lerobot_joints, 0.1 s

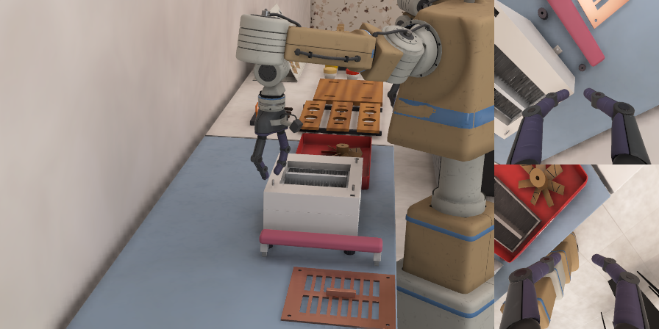R joints 111 41 -117 114 -72 9 -99, 359 -287 955, 0 0 -100, -17 -99 0, 48, tips 0 -33 146, 0 32 146. L joints 121 69 -122 135 -80 5 64, 264 385 961, 0 -1 -100, -1 100 -1, 22, tips 0 19 146, 0 -19 146. Torso joints 535. Base. Camera -841 1582 1576, 66 -67 -35, -71 -70 0
{"right_j1.pos": 111.1, "right_j2.pos": 40.8, "right_j3.pos": -116.8, "right_j4.pos": 114.1, "right_j5.pos": -71.6, "right_j6.pos": 8.6, "right_j7.pos": -99.2, "right_grip.pos": 38, "right_thumb_x.pos": 0.0, "right_thumb_y.pos": -32.9, "right_thumb_z.pos": 145.9, "right_index_x.pos": 0.0, "right_index_y.pos": 32.0, "right_index_z.pos": 146.3, "left_j1.pos": 121.2, "left_j2.pos": 69.1, "left_j3.pos": -122.1, "left_j4.pos": 135.0, "left_j5.pos": -79.7, "left_j6.pos": 5.0, "left_j7.pos": 63.7, "left_grip.pos": 17, "left_thumb_x.pos": 0.0, "left_thumb_y.pos": 19.4, "left_thumb_z.pos": 145.8, "left_index_x.pos": 0.0, "left_index_y.pos": -19.2, "left_index_z.pos": 146.2, "t1.pos": 534.6, "forward.pos": 0.0, "left.pos": 0.0, "turn_left.pos": 0.0}

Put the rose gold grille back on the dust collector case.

{"right_j1.pos": 111.1, "right_j2.pos": 40.8, "right_j3.pos": -116.9, "right_j4.pos": 114.0, "right_j5.pos": -71.6, "right_j6.pos": 8.6, "right_j7.pos": -99.2, "right_grip.pos": 39, "right_thumb_x.pos": 0.0, "right_thumb_y.pos": -33.8, "right_thumb_z.pos": 146.0, "right_index_x.pos": 0.0, "right_index_y.pos": 32.8, "right_index_z.pos": 146.3, "left_j1.pos": 120.0, "left_j2.pos": 69.2, "left_j3.pos": -122.5, "left_j4.pos": 134.5, "left_j5.pos": -79.4, "left_j6.pos": 3.5, "left_j7.pos": 63.0, "left_grip.pos": 17, "left_thumb_x.pos": 0.0, "left_thumb_y.pos": 19.4, "left_thumb_z.pos": 145.8, "left_index_x.pos": 0.0, "left_index_y.pos": -19.3, "left_index_z.pos": 146.2, "t1.pos": 534.6, "forward.pos": 0.0, "left.pos": 0.0, "turn_left.pos": 0.0}
